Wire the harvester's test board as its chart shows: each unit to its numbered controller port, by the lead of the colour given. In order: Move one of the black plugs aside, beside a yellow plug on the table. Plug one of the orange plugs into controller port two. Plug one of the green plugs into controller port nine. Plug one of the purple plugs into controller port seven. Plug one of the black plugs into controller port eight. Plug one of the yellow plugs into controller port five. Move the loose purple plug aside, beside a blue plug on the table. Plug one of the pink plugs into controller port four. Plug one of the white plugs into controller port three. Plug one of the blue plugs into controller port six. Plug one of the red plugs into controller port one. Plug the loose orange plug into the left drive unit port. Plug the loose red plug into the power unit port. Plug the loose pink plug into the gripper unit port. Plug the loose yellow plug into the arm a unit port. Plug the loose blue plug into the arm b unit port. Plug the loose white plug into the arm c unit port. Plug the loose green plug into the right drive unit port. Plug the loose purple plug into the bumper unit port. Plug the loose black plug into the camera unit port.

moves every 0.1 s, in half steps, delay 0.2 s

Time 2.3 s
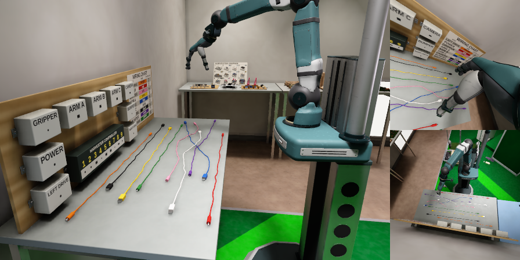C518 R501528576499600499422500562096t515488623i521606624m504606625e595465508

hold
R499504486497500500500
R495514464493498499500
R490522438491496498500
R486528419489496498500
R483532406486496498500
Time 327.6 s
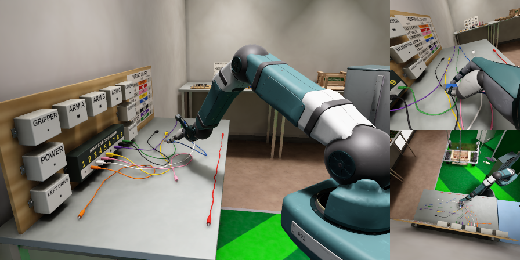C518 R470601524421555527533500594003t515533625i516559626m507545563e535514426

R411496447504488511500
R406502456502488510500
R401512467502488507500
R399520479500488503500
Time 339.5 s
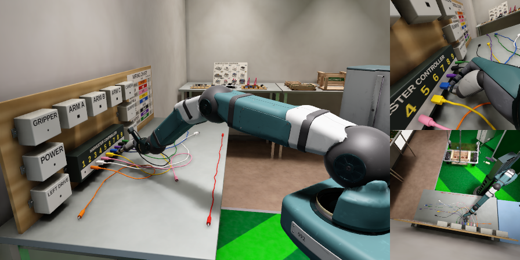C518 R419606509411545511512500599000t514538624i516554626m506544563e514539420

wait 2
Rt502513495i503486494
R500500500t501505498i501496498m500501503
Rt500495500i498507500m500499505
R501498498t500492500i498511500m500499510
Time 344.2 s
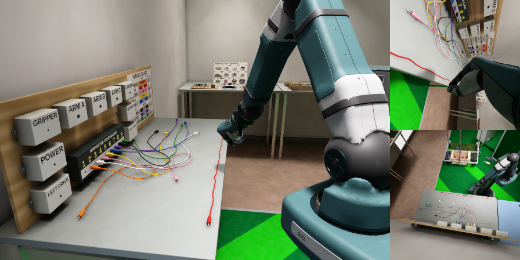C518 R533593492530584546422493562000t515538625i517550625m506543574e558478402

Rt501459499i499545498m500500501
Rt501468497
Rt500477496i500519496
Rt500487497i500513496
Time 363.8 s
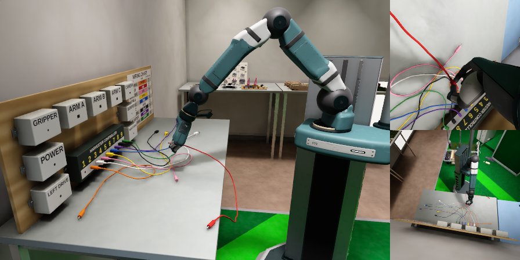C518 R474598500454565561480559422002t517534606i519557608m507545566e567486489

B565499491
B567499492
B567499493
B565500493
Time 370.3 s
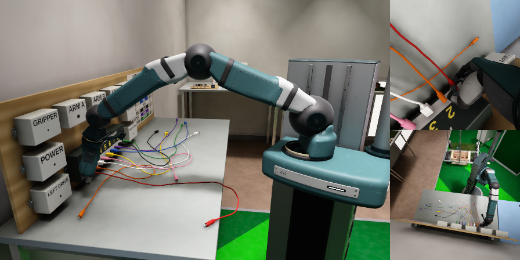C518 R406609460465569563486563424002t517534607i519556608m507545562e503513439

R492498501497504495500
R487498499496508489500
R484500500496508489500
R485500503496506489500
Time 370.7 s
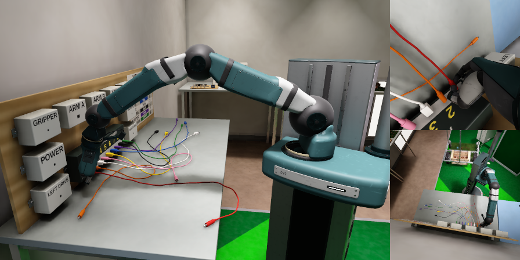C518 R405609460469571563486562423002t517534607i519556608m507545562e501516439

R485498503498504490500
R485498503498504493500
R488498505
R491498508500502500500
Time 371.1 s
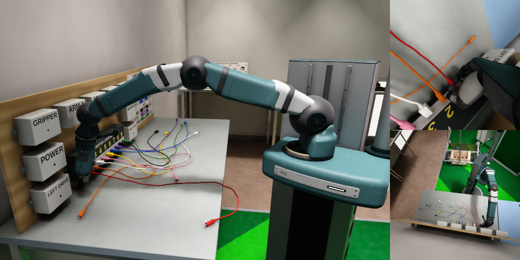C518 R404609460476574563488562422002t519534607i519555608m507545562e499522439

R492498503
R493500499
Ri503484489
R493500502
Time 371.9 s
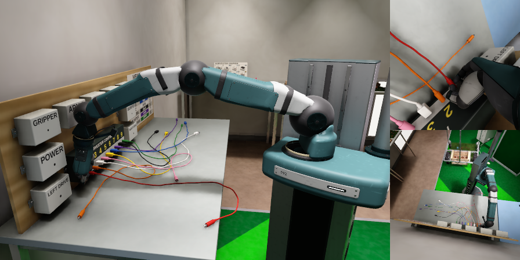C518 R403609460478575563488562422002t520533608i519555607m507546562e498524439

R499498504502496507500
R503500503504494511500
R499500504502498507500
R493498505500504497500
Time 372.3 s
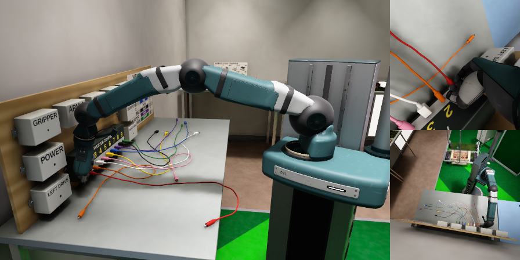C518 R404609460476574563487562422002t519533608i519555607m507546562e499522439

R488498505498506493500
R486498507498504493500t499520486i503484490
R487496509
R488496511500502500500t500519488
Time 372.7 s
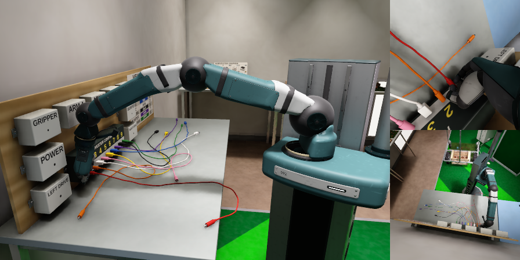C518 R404609460476574563487562422002t519533608i519555607m507546562e499522439

R489500509
R488502508
R488502505
R487502502
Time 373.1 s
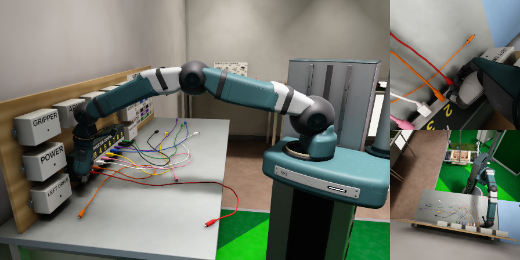C518 R403609460477575563488562422002t520533608i520555607m506546562e498524440

hold
R489498506
hold
R488500508
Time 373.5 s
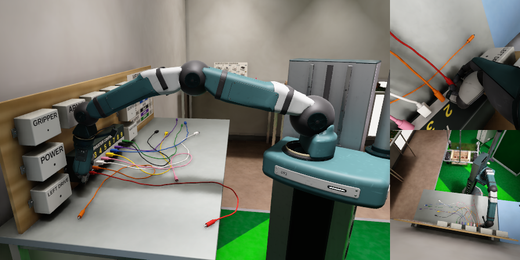C518 R403609460477575563488562422002t520533608i520555607m506546562e498524440

hold
hold
R506500505500502500500
R519500503500500500500
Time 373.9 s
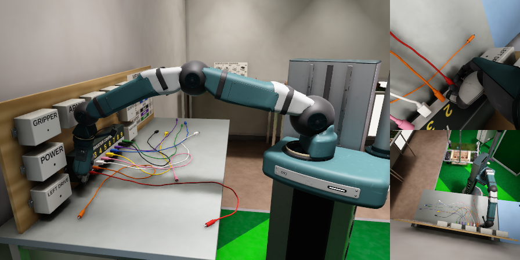C518 R403609460477575563488562422002t520533608i520555607m506546562e498524440

R523502501i503483489
R516500500
Rt502515490i502486490
Rt502511493i502490493m500500499
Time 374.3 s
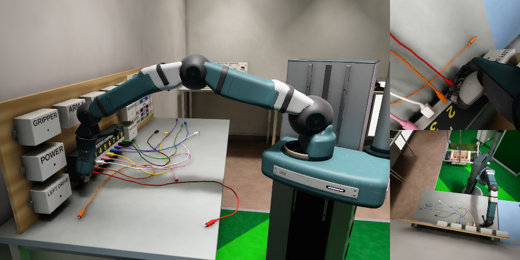C518 R406609461477574563488562422002t518534608i519555608m507546562e500519440

Rt501509494i501491495
hold
Rm500500501
hold
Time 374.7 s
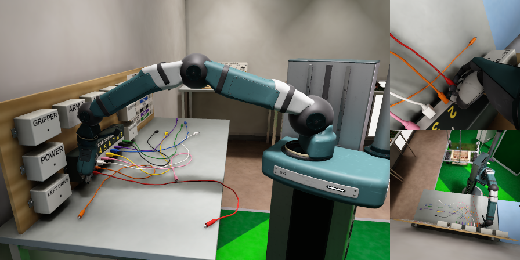C518 R406609461477574563488562422002t519533608i519555608m507546562e500519440

hold
hold
hold
hold
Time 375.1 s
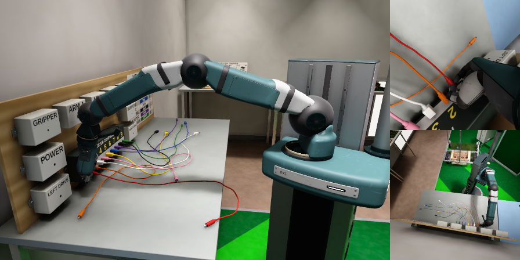C518 R406609461477575563488562422002t519533607i518555608m507546562e500519440

hold
hold
hold
hold
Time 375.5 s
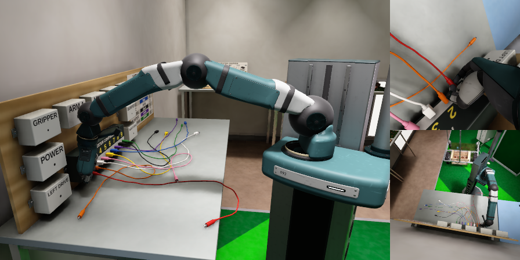C518 R406609461477575563488562422002t519533607i518555608m507546563e500519440

hold
Rt500508496i502491494
hold
hold
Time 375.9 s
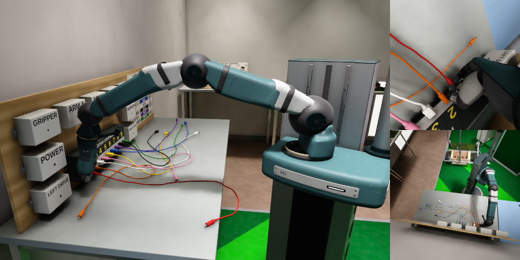C518 R406609461477575563488562422002t519533607i518555608m507546563e500519440

hold
hold
hold
hold
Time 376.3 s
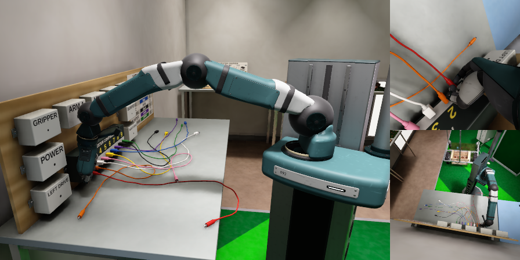C518 R406609461477575563488562422002t519533608i519555608m507546563e500519440

hold
hold
hold
hold
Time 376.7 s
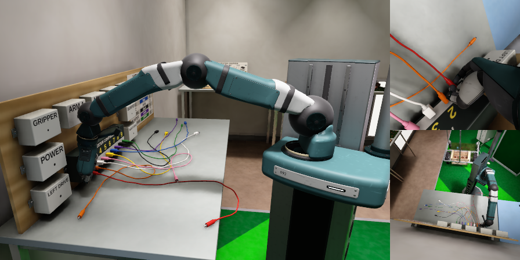C518 R406609461477575563488562422002t519533608i519555607m507546563e500519440

hold
R527494497t500508496
R552488492500504503500t500506496i501494496
R558488484498514511500t500506497
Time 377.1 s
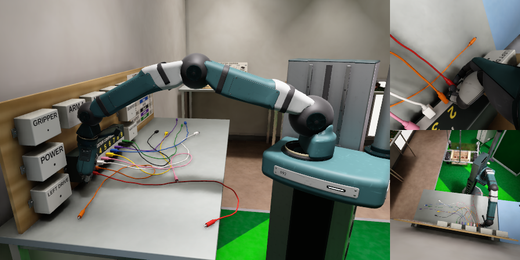C518 R406609461477575563488562422002t519533608i519555607m507546563e500519440

R550494479496522517500
R535500480493528520500
R524504481490530521500
R519506482489528522500t500507496i501494497
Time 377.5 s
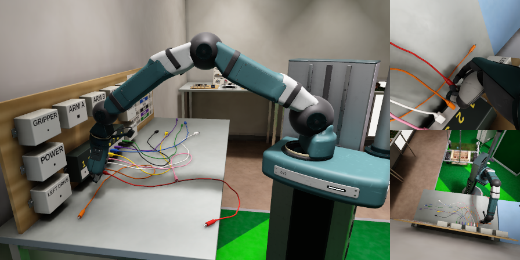C518 R417607458477574563476559423002t519533608i519554607m507546563e507504438

R517506483488528524500t500506497i501497500
R517506483486528522500i500498501
R517504483486526522500t499503501i500501503m499498512
R517504483486524522500t499503501i499501502
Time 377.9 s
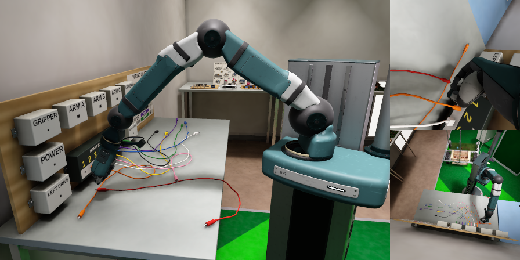C518 R422608454478575562451546426000t519538605i520550605m507546563e512497437

R519506482483524522500t499504501
R513504488487518515500t500501499
Rt500502498i500497499m500500499
Rm500500497
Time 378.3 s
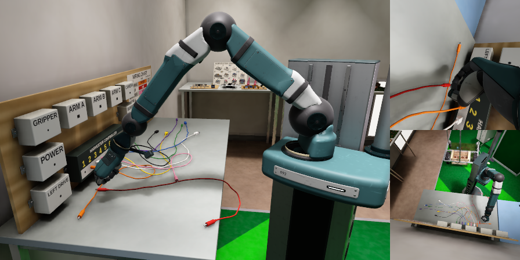C518 R425609451477578558431528434000t518539607i519552607m506543574e515494436

hold
R499504507496506505500m500500497
R494510522491516511500m500500497
R491514532487524518500
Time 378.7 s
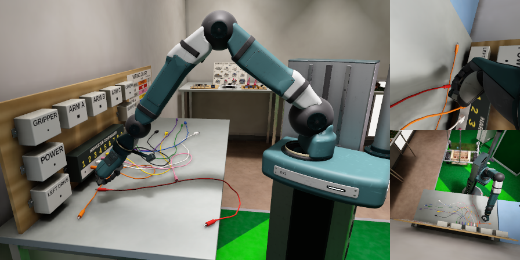C518 R426609450477579556428525435000t517539606i519551607m506543571e515493436

R488516535486526519500m500501498
R491516535484526521500
R491518535484526521500
R492526533487522518500
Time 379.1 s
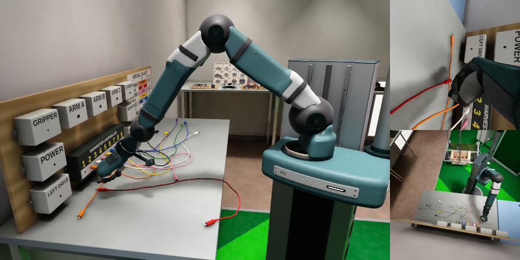C518 R424612456476581553417511446000t517539607i519550607m506543569e514496438

R495542524490516512500i500499500
R497544513495508509500
R499536507499504504500i500499499
R501520496499500502500
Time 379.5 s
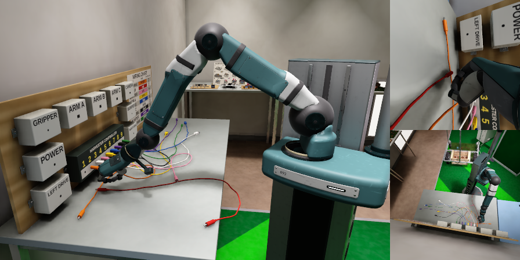C518 R423618462474584548409495460000t517539607i519550607m506544568e510501442

R503508479500496500500
R505502467500494500500t500502499
R506502466500494500500
R508502467500494500500
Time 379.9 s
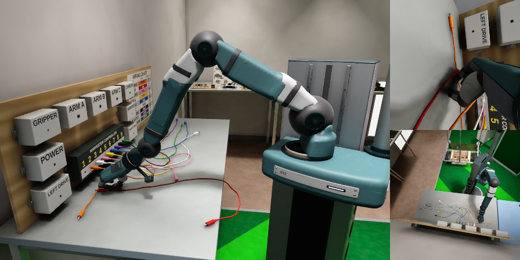C518 R423623460473584547409493459000t517539606i519551607m506544568e508504441

R509502465500494500500i500499500
R510500467500494500500
R512500468501494498500
R512500468500494500500
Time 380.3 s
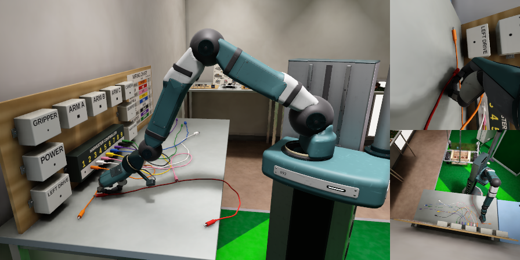C518 R424624454471584546410493456000t517539606i519551607m506544568e508504439

R512502465500494500500
R513502466500494500500
R512500468500494500500
R512500468500494500500
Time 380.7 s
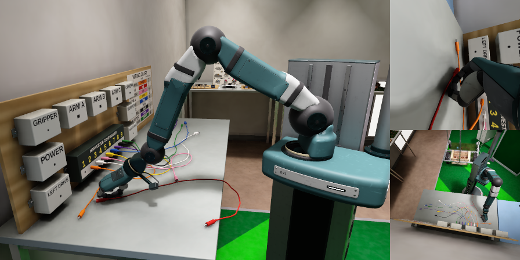C518 R426624446469584545412493452000t517539606i519551607m506544568e509502436

R512502468500494500500
R508496475
R504484490501498498500
R499472502t500500499i500501500m500500501
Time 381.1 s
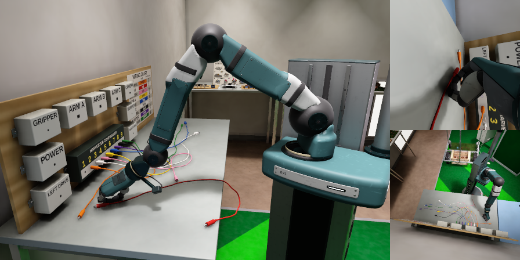C518 R429624440466584544415493449000t517539606i519551607m506544568e509501433

R496468507500502500500t500494501i499508500m500500502
R497470513t500489500i498516500
R497478521500504500500t500488500i498517500m500500502
R495488527500506500500t500490501m500500502
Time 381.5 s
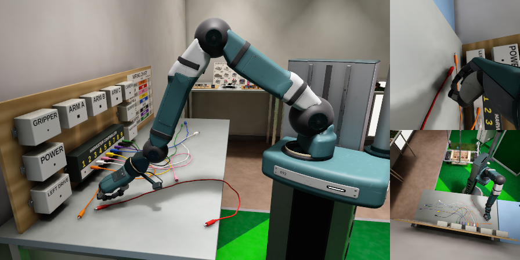C518 R429619439467584543415493448000t517538606i519553607m506544569e512497432

R495498530500506500500t500495500i499505500m500499504
R496504523
R498506511
R499506504i500499500m500500501
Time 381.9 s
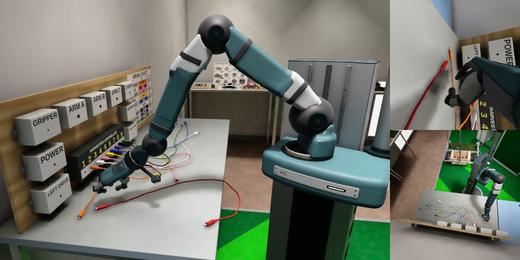C518 R428616444468584545413493451016t517526607i517569607m506544572e513496434

R499506502t500501500
R500504500
hold
hold
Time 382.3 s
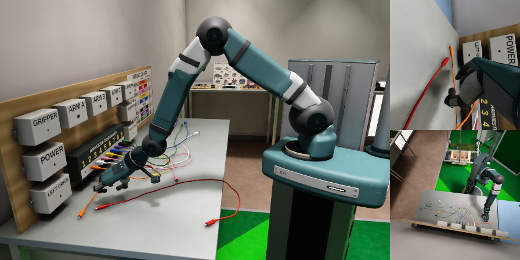C518 R428617446468583545413493452016t517525606i517569607m506543574e512497435

R502500501
R502500504500502500500 B500500501
B500500503
R500500503 B500500504
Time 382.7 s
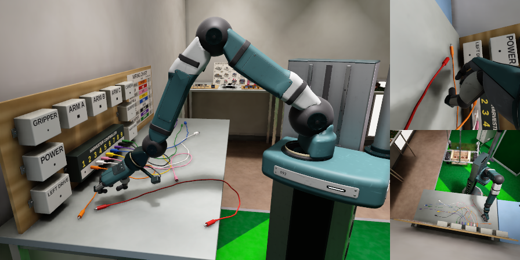C518 R428617446468583545413493452015t517526606i517568607m506543574e512497435

R499500504 B500500506
R499500510 B500500507
R501500511500502500500 B500500509
R501500514 B500500510
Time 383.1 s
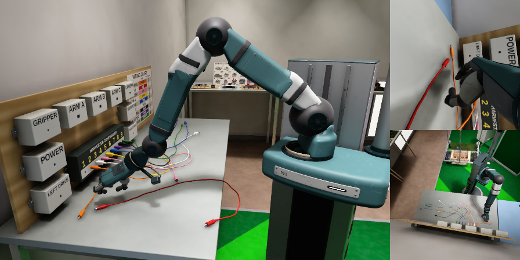C518 R428617445468583545413493451015t517526606i517568607m506543574e512497435

R501500517500504500500 B500500511
R500500521500504500500 B500500512
R500500524500504500500 B500500513
R501500527500504500500 B500500514
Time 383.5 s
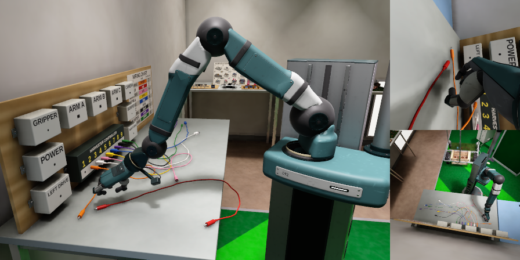C518 R428617443468584544413493450015t517526606i517568607m506543574e513497434

R501500530500506500500 B500500515
R499500531500506500500 B500500517
R501500533500506500500 B500500518
R500498537500506500500 B500500518
